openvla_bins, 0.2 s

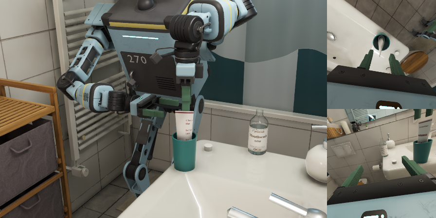R 16 -2 1341, 90 13 -42, -44 32 -84, 110. L 65 -16 1088, 2 94 35, 13 -35 93, 45. Camera 569, -2 -94 -35

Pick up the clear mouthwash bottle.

128 128 128 128 128 128 255 151 108 130 127 131 129 105
